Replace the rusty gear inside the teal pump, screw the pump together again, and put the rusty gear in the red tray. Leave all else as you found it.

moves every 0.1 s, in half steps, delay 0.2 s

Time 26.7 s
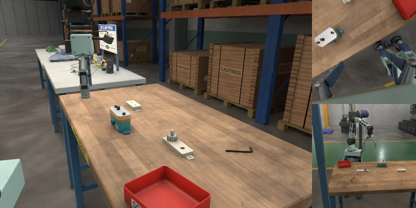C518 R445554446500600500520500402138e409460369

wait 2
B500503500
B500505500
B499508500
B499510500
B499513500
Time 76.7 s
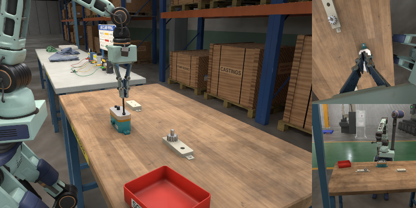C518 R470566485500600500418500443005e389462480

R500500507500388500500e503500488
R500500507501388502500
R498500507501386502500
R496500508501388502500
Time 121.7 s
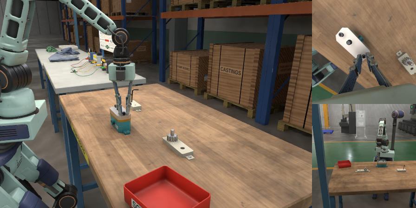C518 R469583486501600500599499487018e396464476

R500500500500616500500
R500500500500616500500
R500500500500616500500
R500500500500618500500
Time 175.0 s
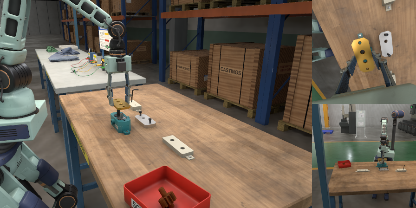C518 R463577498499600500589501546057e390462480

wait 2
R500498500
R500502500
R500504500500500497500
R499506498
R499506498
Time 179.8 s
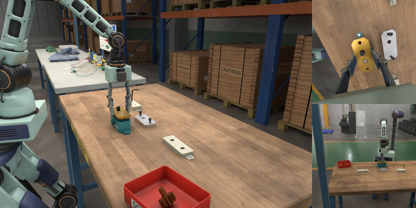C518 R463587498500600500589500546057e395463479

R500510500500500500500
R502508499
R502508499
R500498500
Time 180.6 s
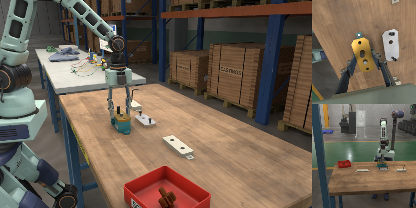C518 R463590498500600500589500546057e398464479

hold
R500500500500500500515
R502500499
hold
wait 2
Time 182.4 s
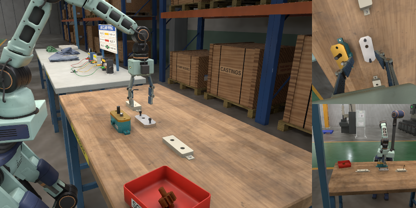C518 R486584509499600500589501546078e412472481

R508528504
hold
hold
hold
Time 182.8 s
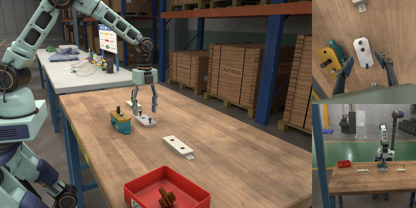C518 R489593511499600500589500546078e420477483

hold
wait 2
R502520499500500500494
R502540499
R502548499
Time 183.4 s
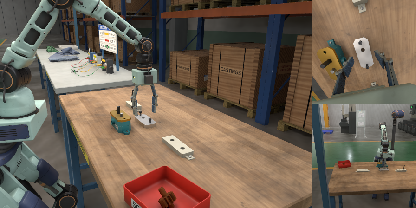C518 R489593511500600500589500546078e419477483

R500542500
R500526500499500498500
hold
hold
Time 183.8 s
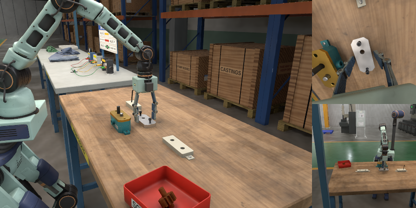C518 R489602511500600500589500546072e424480483

R500498500500500500476
hold
hold
hold
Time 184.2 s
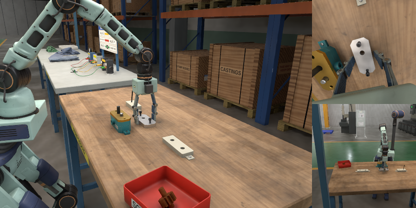C518 R489603511500600500589500546070e424480483

hold
hold
hold
hold
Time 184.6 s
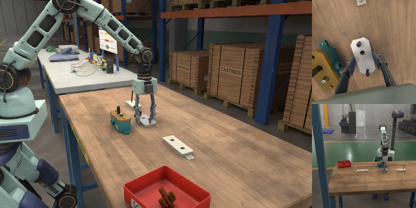C518 R489603511500600500589500546058e424480483

R500480500
R500458500
R497436500
R492424499
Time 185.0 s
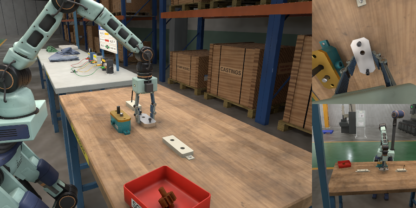C518 R489600511500600500589500546058e423480483

R485404494
R472398486
R442420473
R416450461
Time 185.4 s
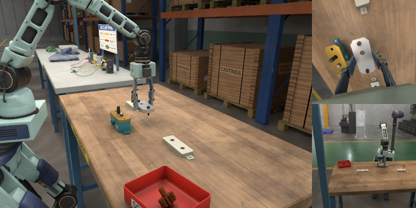C518 R487583510501600500589500546058e415473482

R406476455501500502500
R410492457
R438514471
R468526484
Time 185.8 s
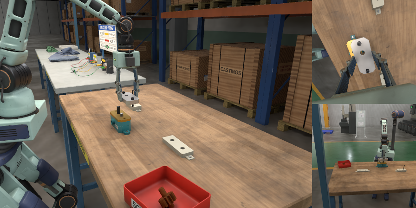C518 R469573501501600500589499546058e396464480

R489520496
hold
hold
hold
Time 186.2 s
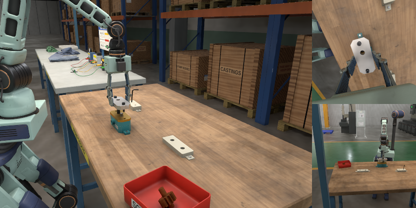C518 R463577498500600500589500546058e390462480

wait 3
R502500499
R500504497
R500506497
R499508498
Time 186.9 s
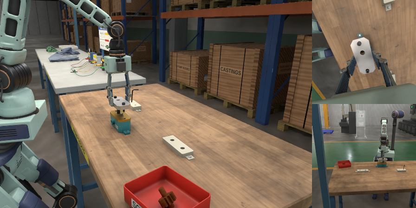C518 R463578498500600500589500546058e390462480

R500508500
R500508500
R500508500
R500508500
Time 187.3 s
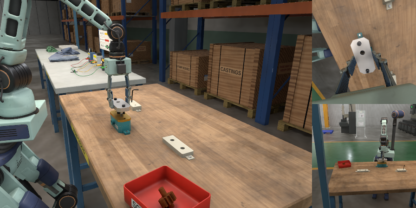C518 R463580498500600500589500546058e391462479

R500508500
R500508500
R500508500
R500510500
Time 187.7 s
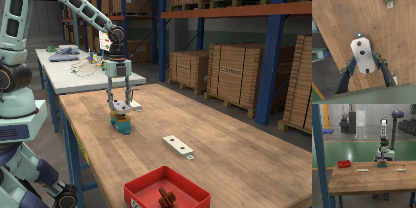C518 R463582498500600500589500546058e392462479

R500506500
R500502500
hold
hold
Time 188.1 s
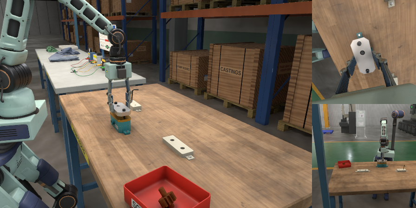C518 R463584498500600500589500546058e394463479

hold
R500514500
R500530500
R500524500
hold
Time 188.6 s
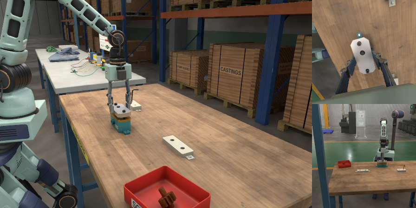C518 R463586498500600500589500546058e395463479

hold
R500498500
hold
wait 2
R500500500500500500514
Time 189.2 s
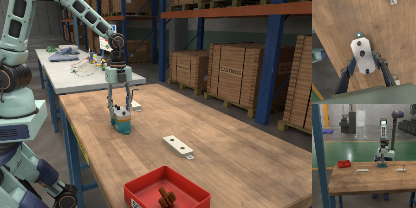C518 R463588498500600500589500546058e396464479

hold
hold
hold
R500492500
R500472500
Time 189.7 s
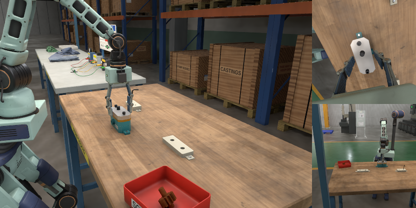C518 R463588498500600500589500546072e396464479

R502452493500490500460
R512446476500462500460
R522458459500434500460
R526486448501420502460
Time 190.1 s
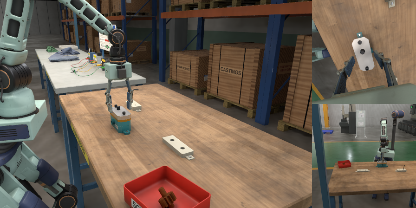C518 R463582497500600500587500549069e393463479

R522514453501428502500
R516534471500458500500
R506536491499486498500
R500520500
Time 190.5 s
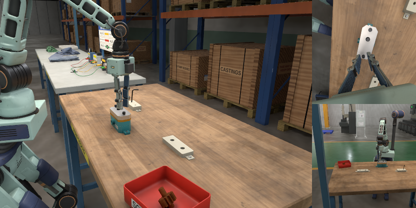C518 R468578487500600501551500586019e394463475

hold
hold
R500500500500548500490
R500500500500598500500
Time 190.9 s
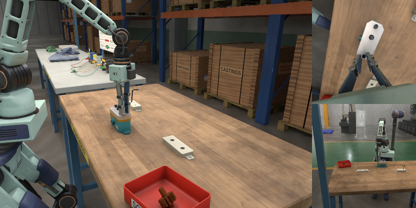C518 R469583486500600500546500589019e397464474

R500498500498616501500
R500498500498614501500
R501498502499614498500
R501498502499616498495
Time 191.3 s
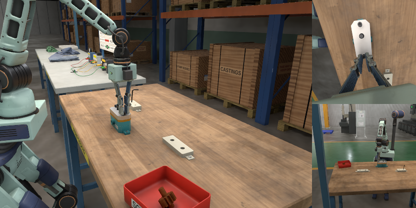C518 R469583486500600500587500549012e397464476

R501498502500616500500
R501498502499614498500
R504498502499616498504
R504498502499614498500
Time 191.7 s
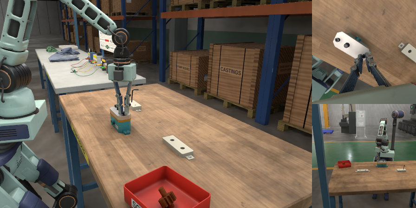C518 R468583486499600500594501466012e397464479

R504498502499616498500
R504498502499616498500
R506498501499616498500
R504498499499614498500
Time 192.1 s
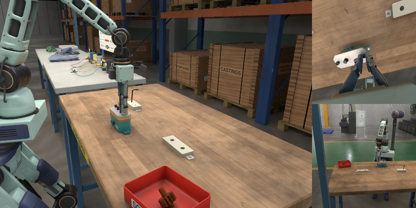C518 R468583486499600500534500406012e397464482

R504498499499616498500
R504498499498616497500
R504498499498618497500
R504498499499616498500
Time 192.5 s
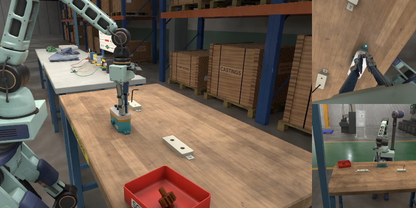C518 R468584487499600500450500413012e397464485

R503498498499618498500
R503498498499614498500
R503498498499616498500
R503498498499616498500
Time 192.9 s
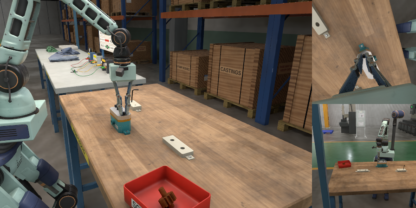C518 R468584487499600500402499483012e396464487

R502498499499614498500
R502498499497600500510
R502498499497520500507
R500498497500434500500
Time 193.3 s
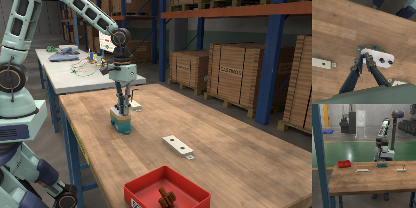C518 R469584487500600500423499564012e396464490

R500498497500392500500
R500498497500382500500
R500498497500382500500
R499500498500382500500
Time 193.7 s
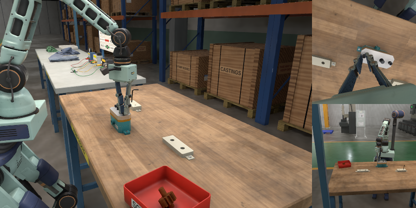C518 R469584487499600500410500543018e396464490

R497500500500382500500
R498500501501384502500
R500500500501384502500
R500502500500384500500
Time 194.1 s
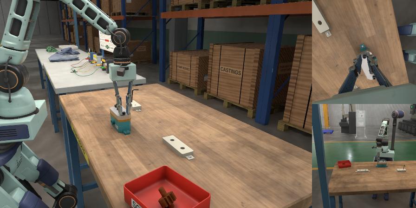C518 R469583486500600500410500457019e396464487

R500500500500386500500
R500500500501386502500
R500500500501384502500
R500500500500384500500
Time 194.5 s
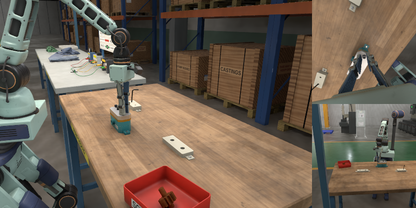C518 R469583486500600500474500403019e396464484

R500500500500384500500
R499500498500384500500
R499500498500384500500
R500500500500384500500
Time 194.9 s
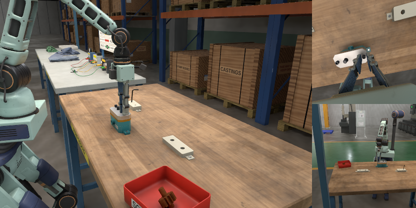C518 R469583486500600500558500418019e396464481

R500500500501384502500
R500500500501384502500
R500500500500384500500
R500500500500384500500
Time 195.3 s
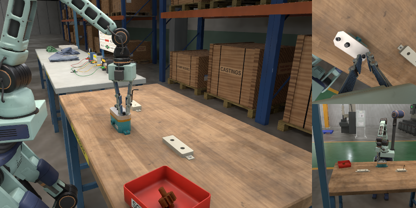C518 R469583486500600500600500492019e397464479

R500500500500384500500
R500500500500392500500
R500500500500434500500
R500500500500476500500
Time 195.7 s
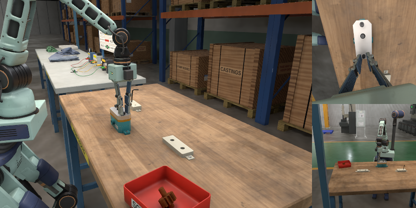C518 R469583486500600500570500571019e397464476

hold
hold
R500500500500550500490
R500500500500598500500
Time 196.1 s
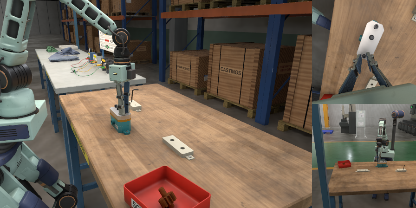C518 R469583486500600500546500589019e397464475

R500500500500616500500
R500500500500616500494
R501500502499618498500
R501500502499616498500
